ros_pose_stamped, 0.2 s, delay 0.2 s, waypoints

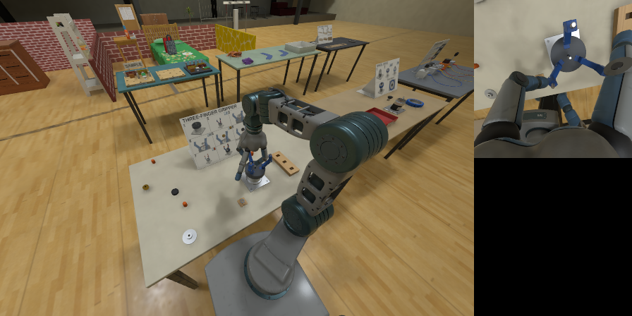R 417 -114 217, -2 0 -100, -80 -61 2, 31, tips 0 -25 157, 123 0 139, 0 25 157, -123 0 139. Base. Head -24 47. Camera 13 131 724, 63 -28 -73, -40 -92 0
pose: {position: {x: 0.4167, y: -0.1140, z: 0.2166}, orientation: {x: 0.896, y: -0.444, z: -0.010, w: 0.004}}
gripper: {position: 0.0306}
thumb: {thumb_x: 0.0000, thumb_y: -0.0248, thumb_z: 0.1568}
index: {index_x: 0.1228, index_y: 0.0000, index_z: 0.1390}
middle: {middle_x: 0.0000, middle_y: 0.0248, middle_z: 0.1573}
ring: {ring_x: -0.1233, ring_y: 0.0000, ring_z: 0.1388}
base: {forward: 0.0000, left: 0.0000, turn_left: 0.000}
head: {pan: -0.412, tilt: 0.812}

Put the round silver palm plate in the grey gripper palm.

pose: {position: {x: 0.4289, y: -0.0735, z: 0.2479}, orientation: {x: 0.932, y: -0.353, z: 0.063, w: -0.052}}
gripper: {position: 0.0320}
thumb: {thumb_x: 0.0000, thumb_y: -0.0263, thumb_z: 0.1578}
index: {index_x: 0.1234, index_y: 0.0000, index_z: 0.1383}
middle: {middle_x: 0.0000, middle_y: 0.0256, middle_z: 0.1573}
ring: {ring_x: -0.1239, ring_y: 0.0000, ring_z: 0.1383}
base: {forward: -0.0001, left: 0.0000, turn_left: 0.001}
head: {pan: -0.407, tilt: 0.812}
